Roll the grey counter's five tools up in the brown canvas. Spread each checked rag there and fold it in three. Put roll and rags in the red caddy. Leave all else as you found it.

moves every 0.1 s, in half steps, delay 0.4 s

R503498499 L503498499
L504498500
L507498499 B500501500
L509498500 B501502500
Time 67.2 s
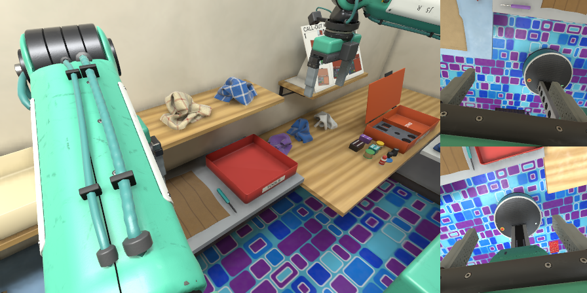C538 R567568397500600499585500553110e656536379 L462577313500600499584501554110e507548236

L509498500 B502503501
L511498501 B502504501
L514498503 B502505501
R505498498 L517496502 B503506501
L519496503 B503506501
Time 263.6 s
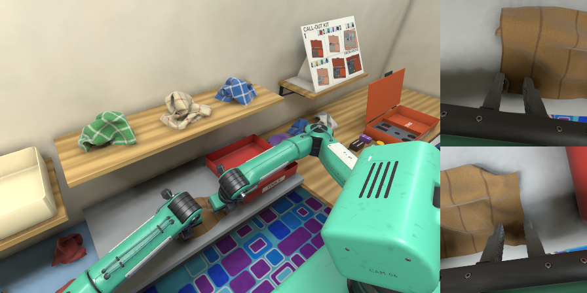C538 R500685391481594529585500553028e587630427 L467684368481594529585500553028e413648286

hold
hold
hold
hold
R503500499 L503500499
R504504497 L504504497
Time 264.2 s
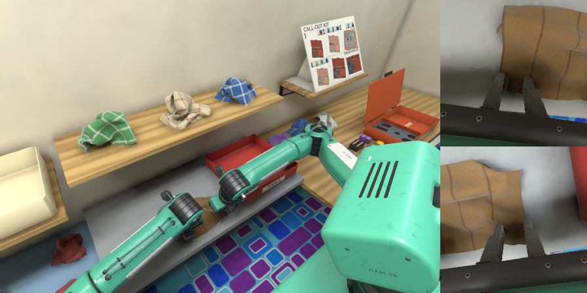C538 R500685391481594528584500555028e587630427 L467684368481594529584500555028e414648286

R504506497 L502506496
R505508496 L502510496
R506512497 L502512496
R506512497 L505512496
R507512495 L505512496
R505510496 L504510497
R504508497 L502506496
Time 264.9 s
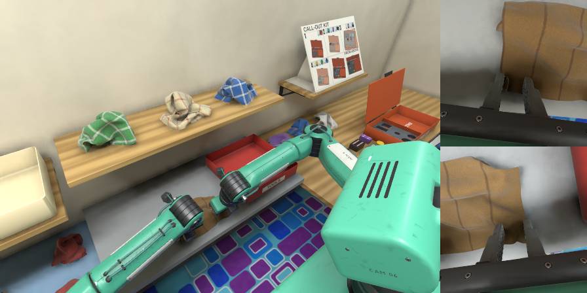C538 R501687391481594529584500555028e587631427 L467686367481594529584500555028e414649285

R503504499 L501504498
hold
L503500499
R501498498
hold
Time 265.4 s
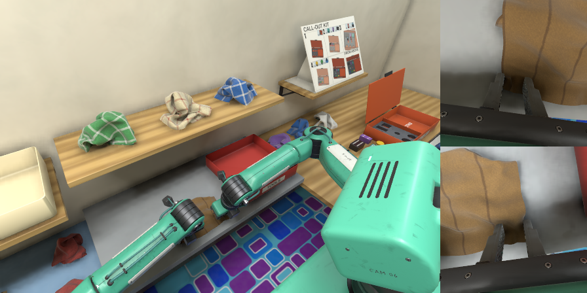C538 R501690390481594529584500555028e588632427 L468689367481594529584500555028e414651285

hold
hold
hold
R501500498
L501500498
R501502498 L500502500
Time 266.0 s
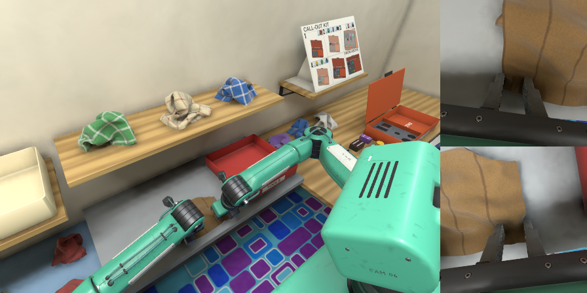C538 R501690390481594528584500555028e588633427 L468689367481594529584500555028e414651285

R502502501 L500504500
R502502501 L500504500
R500502500
L502504501
R498502499
R498502499500500500495 L504504502500498500496
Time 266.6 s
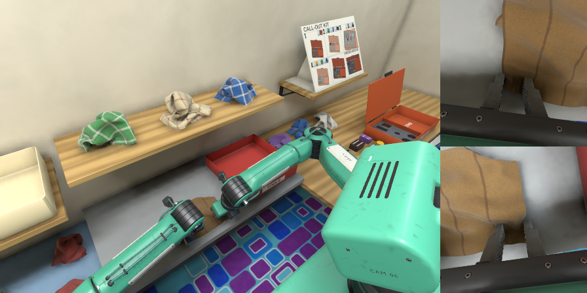C538 R501691390481594529584500555028e588633427 L468690367481594529584500555028e414651285

R497502496
R497504496500500500494 L506504501500500500492
R496502495 L506504501
R496502495500500500495 L507504504498500499496
R494504494 L507504504
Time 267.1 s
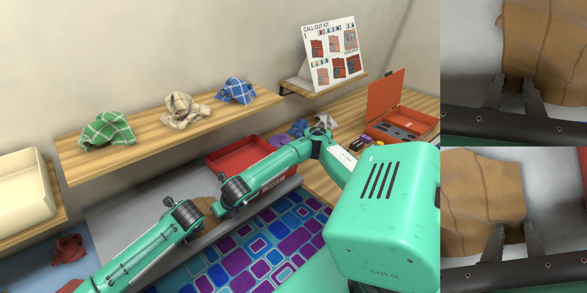C538 R501691390481594529584500555025e587633427 L468690367481594529583500555027e414651285

R494504494500500500493 L510504503500500500493
R495502493500500500493 L510504503500500500493
R496504495500500500495 L506504501500500500495
hold
R501502498 L503504499
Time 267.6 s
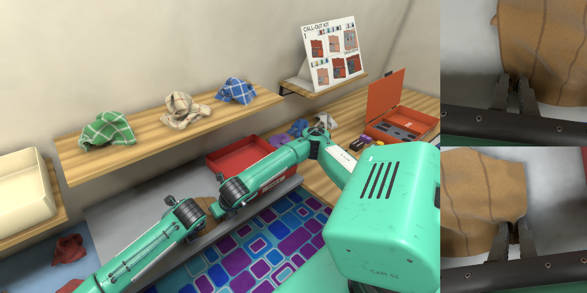C538 R500691389481594529584500555014e586633426 L469690368481594529583500555015e415652287

hold
hold
hold
hold
hold
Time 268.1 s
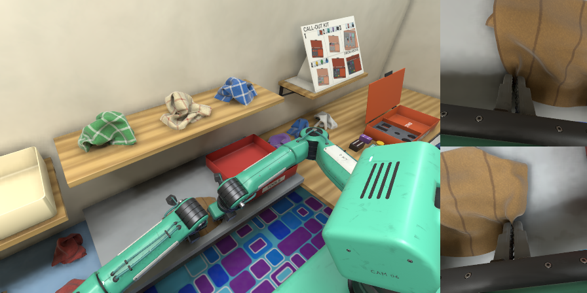C538 R499691388481594529584500555003e584633426 L470690369481594529583499556004e415652288

R501500498 L503500499
R501496498 L503496499
R503488499502500501500 L500488500501502503500
R504478497504500502500 L497476501504502505500
R502468501504500505500 L495468504507500504500
R499464506506500506500 L494464508507500504500
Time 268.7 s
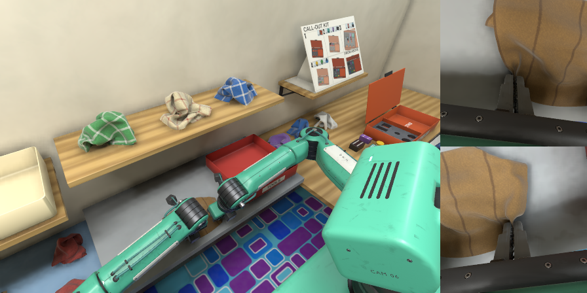C538 R499691388481594529584500555003e584633426 L470689369481594529583499555003e415652288

R496464512509500505500 L491464513508500506500
R492466516509500505500 L489464517508500506500
R490466519511500506500 L487466520510500507500
R488468523511500508500 L486468522511500508500
R486470527511500508500 L484472526512500507500
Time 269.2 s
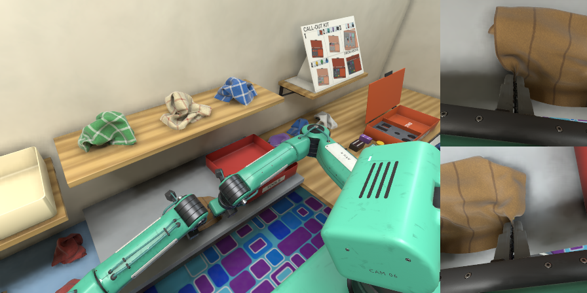C538 R498683389478592533584500555003e585628426 L469682370478592534584500555003e415648289

R484474530511500508500 L482476529512500507500
R481478531513500509500 L481480531513500509500e500488504
R481480531513500509500 L480480533515500510500e500488504
R481482531514500507500 L480482533513500509500
R480484533514500507500 L480486530511500508500
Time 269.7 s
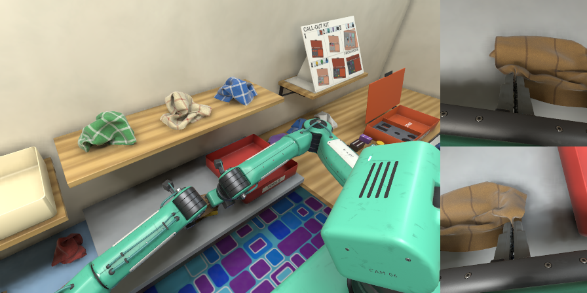C538 R494675396472586542584500555003e585624426 L464674377473586543584500555003e414645290

R480488533511500508500 L481488531511500508500
R480494533510500507500 L480494533511500506500
R480498533508500506500 L480498533509500505500
R480502533507500504500 L480502533507500504500
R480502533507500504500 L480504533507500504500
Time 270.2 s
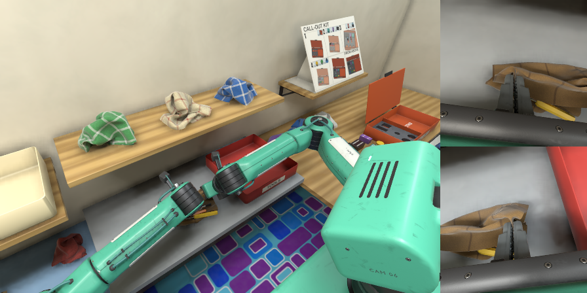C538 R489671404467579551584500555003e585622426 L459670385466579551584500555003e414643291

R479502532506498506500 L480504533506500506500e504500509
R481504531504500505500 L481504531506500506500e504500509
R483506532505500503500 L481504531e504502509
R482508529 L480508530e504504509
R481508531 L482510529e507506513
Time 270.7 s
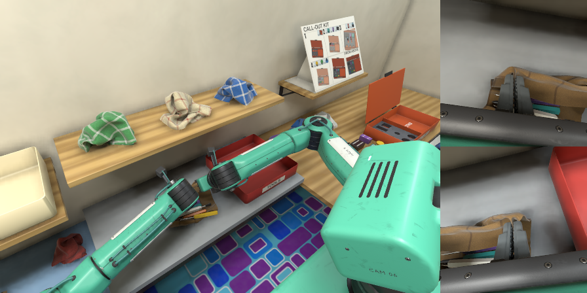C538 R483671414463573557584500555003e585622426 L453670395463573557584500555003e415644292

R481512531498500499500 L483512527e507506513
R482512529 L485512528498500499500
R483512527498500499500 L482512529
R483512527496500498500 L482512529499500497500
R483514527496500498500 L483514527497500496500
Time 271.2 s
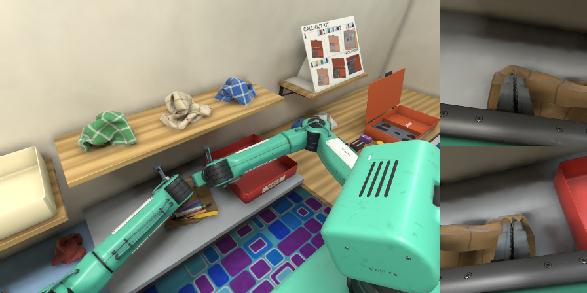C538 R477673423461571559584499555003e584624426 L447672404461571559584500555003e416645295

R483516527496500498500 L483514527495500497500
R483518527495500497500 L484516526495500497500
R483518527493500496500 L484518526495500497500
R484518526493500496500 L485520524493500496500
R487520525493500496500 L485520524492500494500e513498523
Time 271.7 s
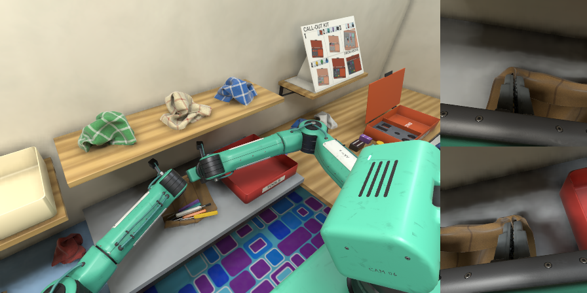C538 R472678432463573557584499555003e580626425 L442677413463573557584500555003e419646300

R486522522491500495500 L487520525492500494500e514496525
R486520522491500495500 L486520522493500496500
R490516519493500496500 L488518519493500496500
R493512514495500497500 L493514514494500494500
R495508509496500498500 L495508509
